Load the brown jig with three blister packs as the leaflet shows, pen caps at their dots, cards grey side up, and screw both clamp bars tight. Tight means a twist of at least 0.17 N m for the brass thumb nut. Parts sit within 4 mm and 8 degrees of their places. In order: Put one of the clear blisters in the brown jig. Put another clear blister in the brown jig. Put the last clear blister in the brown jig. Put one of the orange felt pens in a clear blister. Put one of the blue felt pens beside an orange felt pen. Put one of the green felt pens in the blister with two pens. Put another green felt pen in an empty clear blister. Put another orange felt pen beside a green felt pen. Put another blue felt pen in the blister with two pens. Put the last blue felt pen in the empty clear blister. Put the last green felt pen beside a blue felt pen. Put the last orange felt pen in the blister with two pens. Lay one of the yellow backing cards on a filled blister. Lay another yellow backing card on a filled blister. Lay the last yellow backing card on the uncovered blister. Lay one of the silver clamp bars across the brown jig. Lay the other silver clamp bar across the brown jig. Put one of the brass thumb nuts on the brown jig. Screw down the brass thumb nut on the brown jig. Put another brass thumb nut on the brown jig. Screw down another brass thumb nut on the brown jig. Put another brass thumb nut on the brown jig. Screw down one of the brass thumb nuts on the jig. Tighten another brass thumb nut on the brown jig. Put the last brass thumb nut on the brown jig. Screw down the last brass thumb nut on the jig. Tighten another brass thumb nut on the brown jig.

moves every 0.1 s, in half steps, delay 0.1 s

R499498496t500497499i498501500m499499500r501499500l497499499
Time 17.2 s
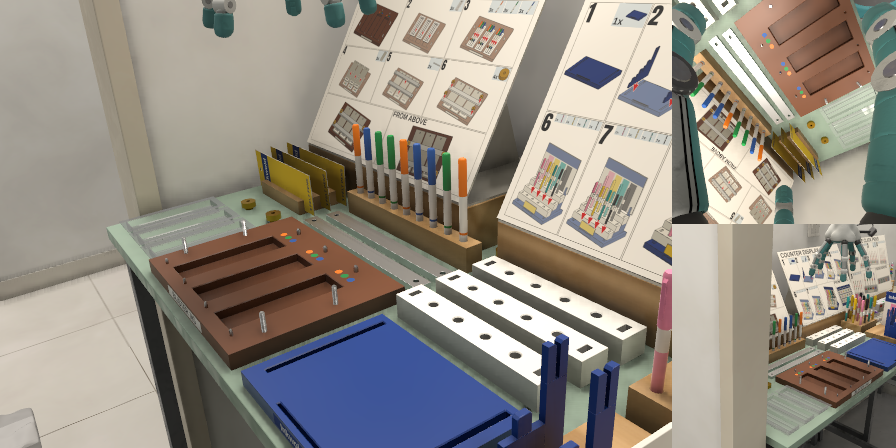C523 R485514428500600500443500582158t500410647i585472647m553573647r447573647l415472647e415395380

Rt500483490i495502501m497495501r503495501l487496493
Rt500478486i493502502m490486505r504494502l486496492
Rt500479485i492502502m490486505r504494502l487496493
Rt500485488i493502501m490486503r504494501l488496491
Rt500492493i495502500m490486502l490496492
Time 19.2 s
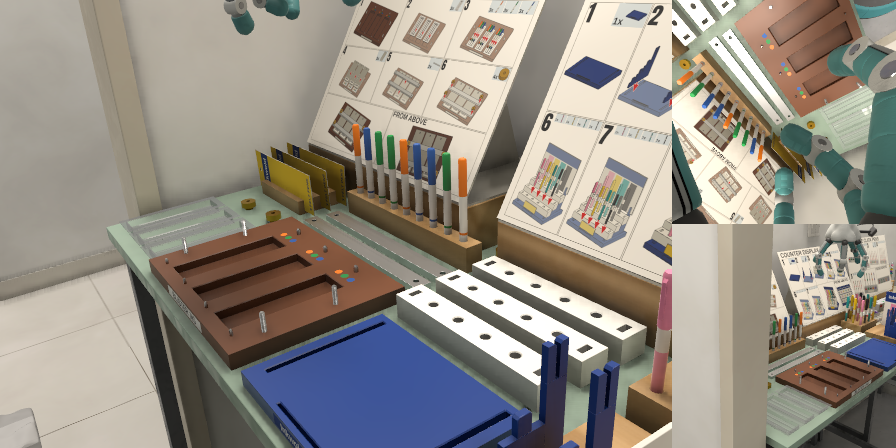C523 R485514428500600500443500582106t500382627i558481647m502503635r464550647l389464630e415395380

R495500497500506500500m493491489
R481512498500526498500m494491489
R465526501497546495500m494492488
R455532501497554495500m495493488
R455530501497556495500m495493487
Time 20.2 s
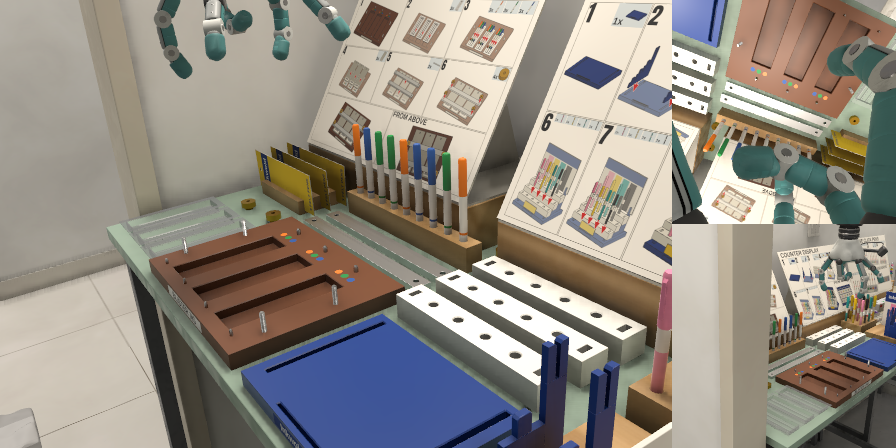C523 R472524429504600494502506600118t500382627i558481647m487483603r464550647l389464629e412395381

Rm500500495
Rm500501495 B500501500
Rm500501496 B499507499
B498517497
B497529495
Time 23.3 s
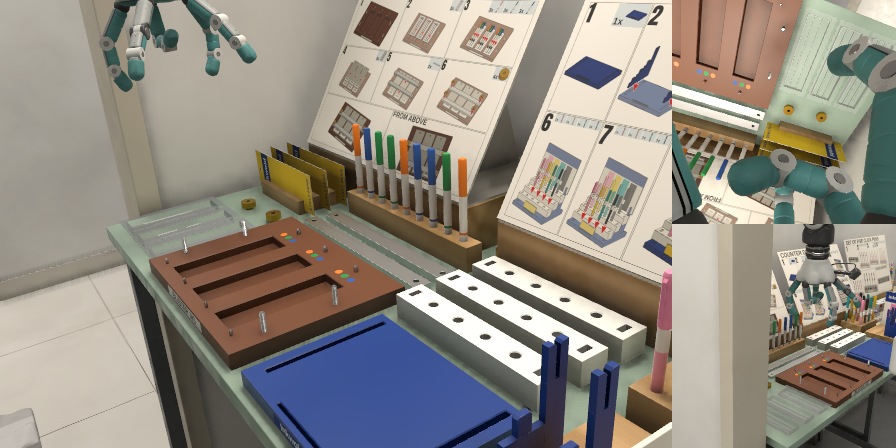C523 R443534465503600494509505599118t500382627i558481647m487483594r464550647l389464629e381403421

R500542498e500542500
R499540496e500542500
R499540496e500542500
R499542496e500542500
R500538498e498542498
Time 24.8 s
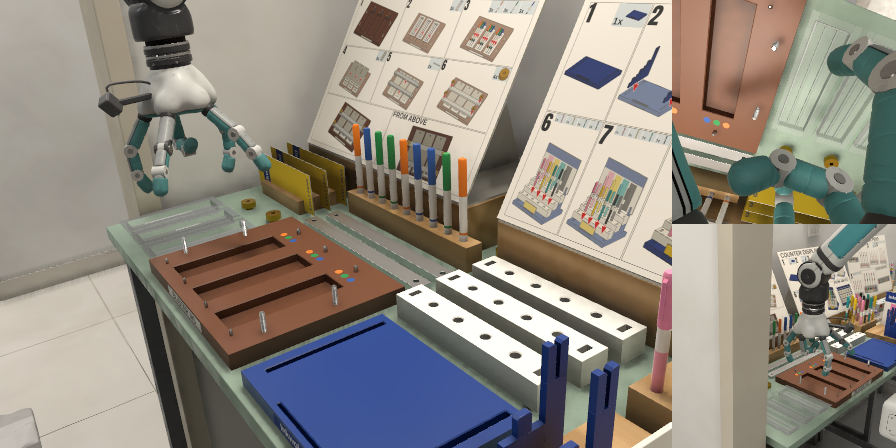C523 R443569465503600494509505599118t500382627i558481647m487483594r464550647l389464629e382437421

R500536498e498540498
R500530498e495540495
R500520498e493534493
R500510498
hold
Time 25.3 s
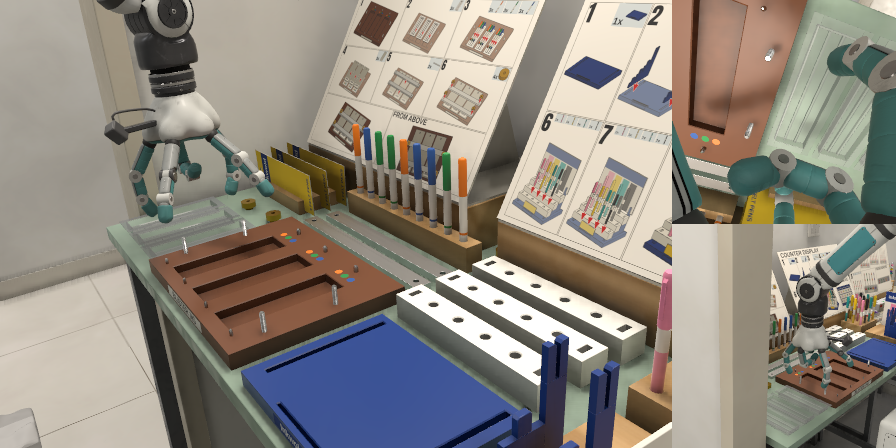C523 R443577465503600494509505599118t500382627i558481647m487483594r464550647l389464629e381447421

hold
hold
hold
R499532504
R496564511
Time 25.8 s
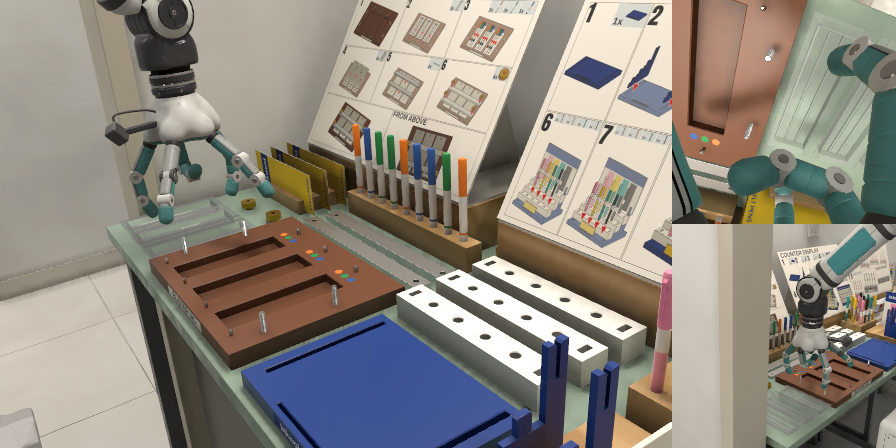C523 R443578465504600494509505599118t500381627i558481647m487483594r464550647l389464629e381448421

R496568509
R498550502
R500534498
R499524496
R499512496
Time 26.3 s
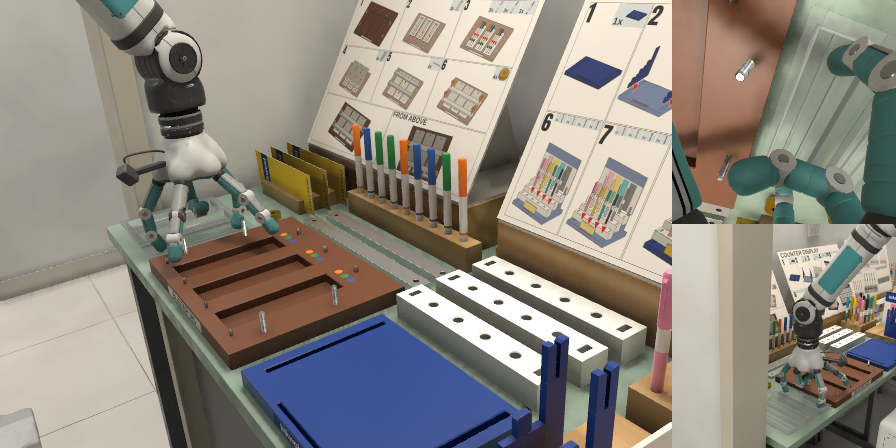C523 R443592467503600494509506599118t500381627i558481647m487483594r464550647l389464629e390452428

hold
hold
Ri508498500r495507500
Ri510497500r492511499
Ri512496499r491513498
Ri513495498r490513497
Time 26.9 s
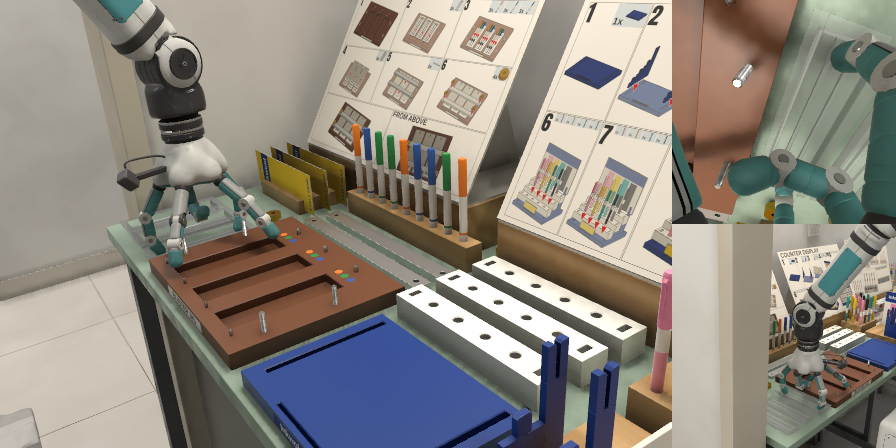C523 R443593467503600494509505599121t500381627i562480647m487483594r462553647l389464629e391452429

Ri515493498r489512497
Ri515491497r487511497
Ri514490497r486510497
Ri514488497r485508497
hold
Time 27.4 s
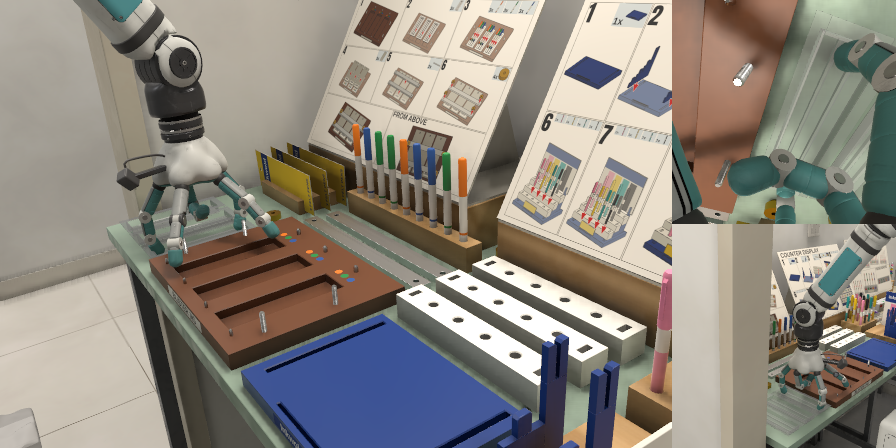C523 R443593467503600494509505599122t500381627i563481647m487483594r462555647l389464629e390452429

hold
R500480498
R501456496
R507430486
R515422472
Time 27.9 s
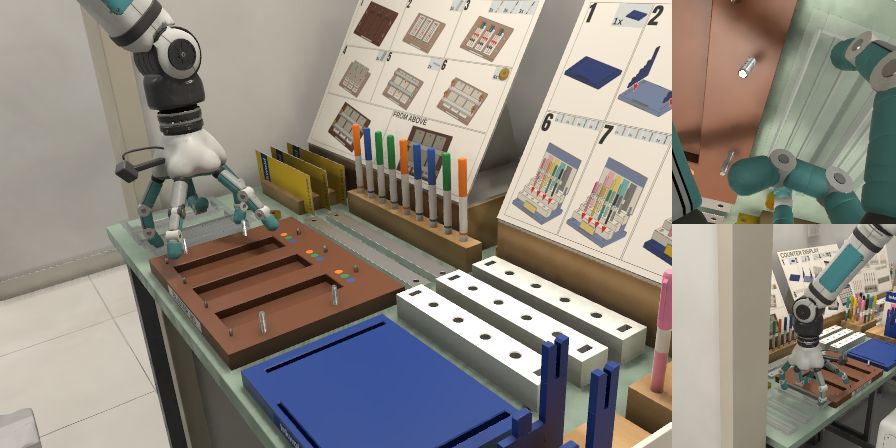C523 R443589467504600494509505599121t500381627i562479647m487483594r460553646l389464629e388451427

R532446448
R548478425
R558496413
R558500413
R556500413
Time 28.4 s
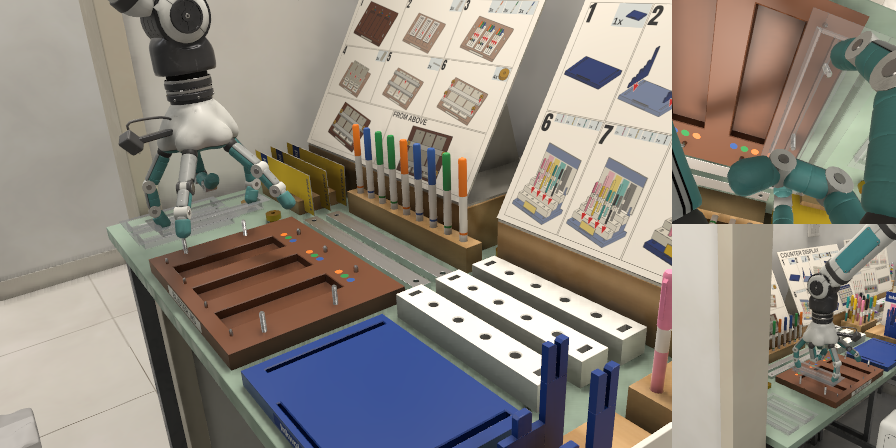C523 R453577452503600495509505600121t500381627i562478647m487483594r460553646l389464629e384448418

R555500411
R557500411
R557498411
R556500413
R554504415
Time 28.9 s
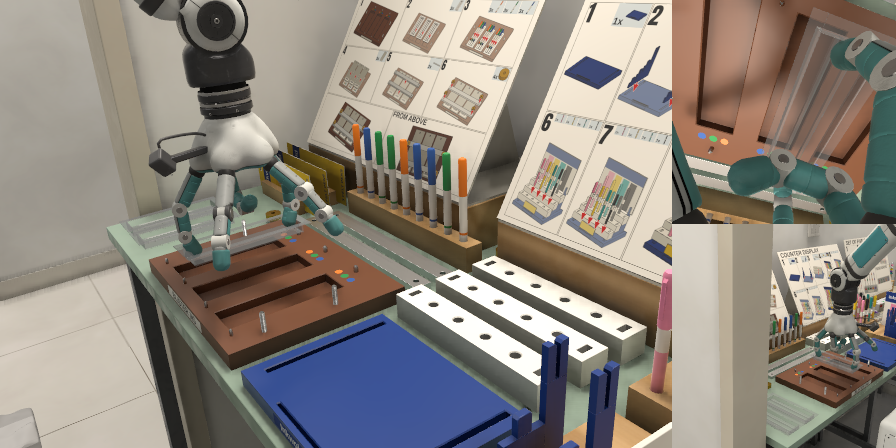C523 R468578429503600495509505600121t500381627i562478647m487483594r460553646l389464629e390449413

R545530430
R534552446
R519542472
hold
R498498498
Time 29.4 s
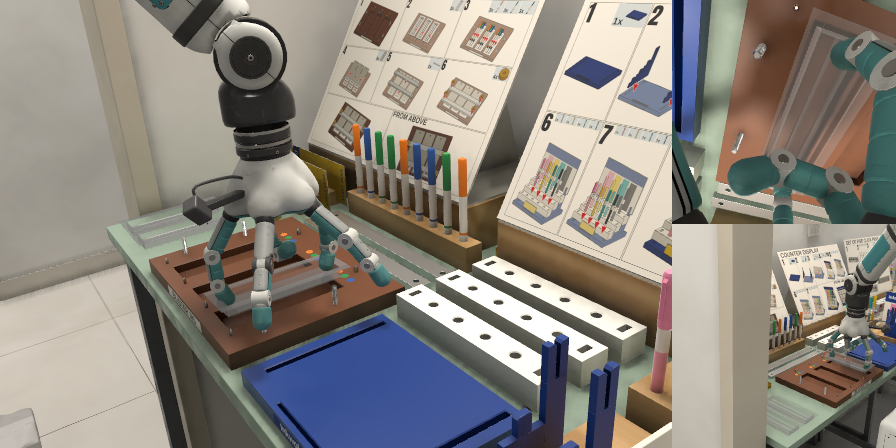C523 R478586412503600495509505600121t500381627i562478647m487483594r460553646l389464629e402454409

hold
hold
hold
R500500502
hold
hold
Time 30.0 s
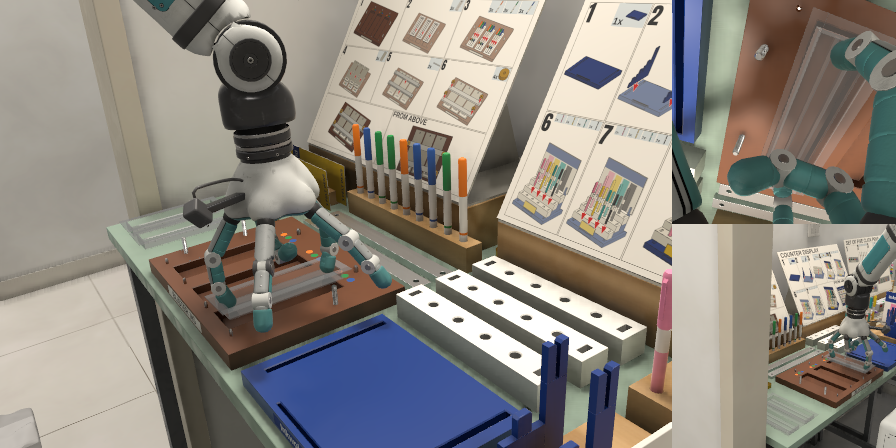C523 R478586412503600494509505599121t500381627i562478647m487483594r460553646l389464629e402454409

hold
R496504499
R493510497
R495514497
R498514498
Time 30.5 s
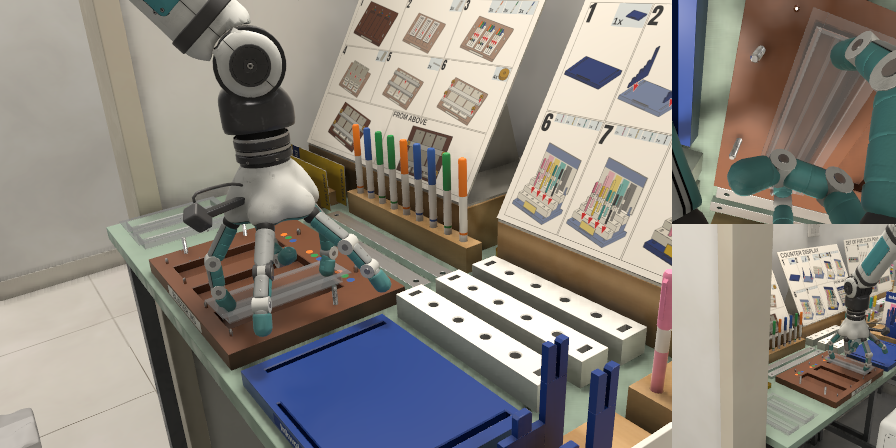C523 R478587412504600494509505599121t500381627i562478647m487483594r460553646l389464629e402454409

R498512498
R498510498
R498508498
hold
R500500498
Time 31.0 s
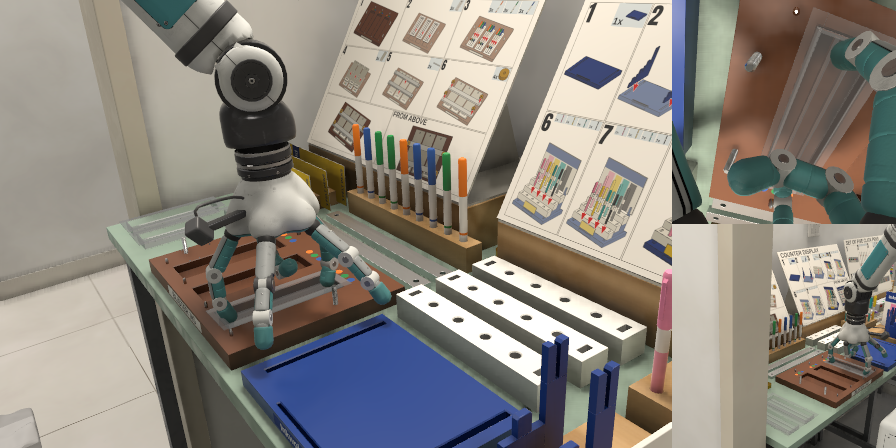C523 R478591412503600494509505599121t500381627i562478647m487483594r460553646l389464629e404455410

R500500498
hold
hold
Ri490505499r508491500
Ri487507500r511488500
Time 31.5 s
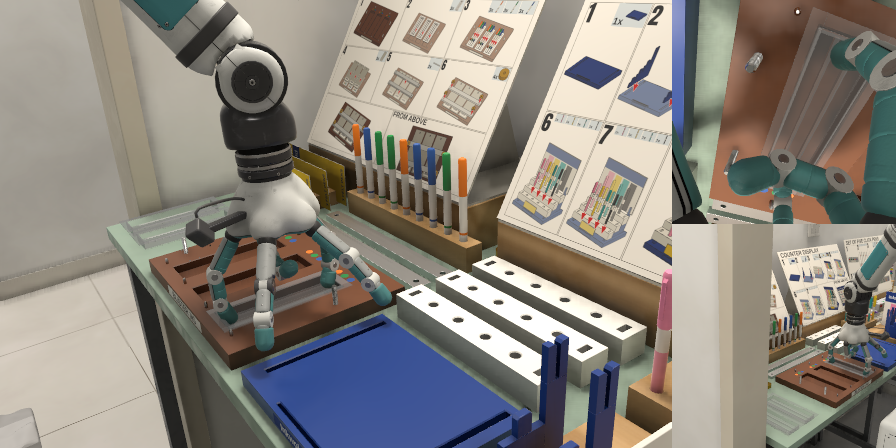C523 R478591412504600494509505599121t500381627i562478647m487483594r460553646l389464629e405455410

hold
Ri493504500r507492500
Rr504494499
hold
Rr502496499
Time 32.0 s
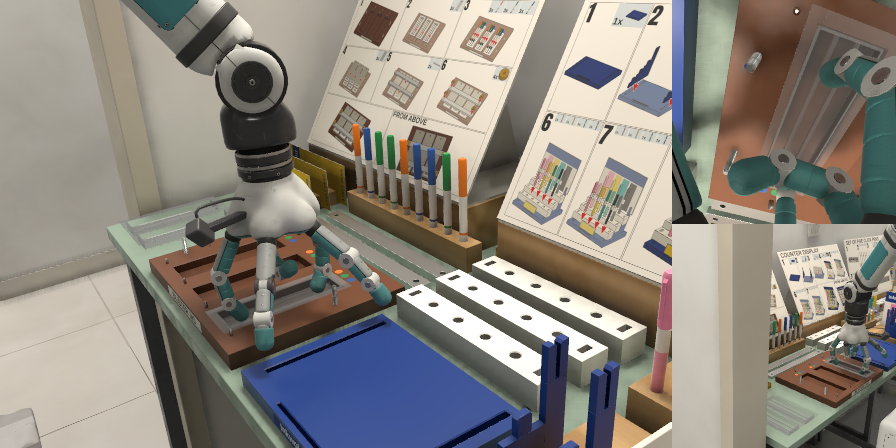C523 R478591412503600494508505599111t500381627i550485647m487483594r472542646l389464629e405455410

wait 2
R493458507
R486422519
R467436548
R450474574
R442494587
